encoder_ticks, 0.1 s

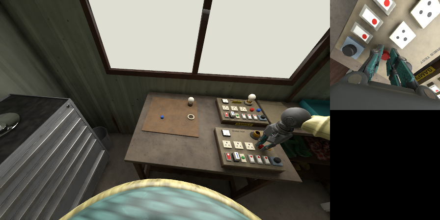R joints 134 78 32 122 89 73 -78, 557 -460 77, 1 1 -100, 88 47 1, 20. Torso joints 640. Base. Camera 131 13 691, 70 12 -71, 17 -99 0
3571,2941,2408,3441,3057,2874,1160,20,640,0,0,2048

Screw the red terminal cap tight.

3569,2942,2412,3442,3055,2876,1446,14,639,0,0,2048
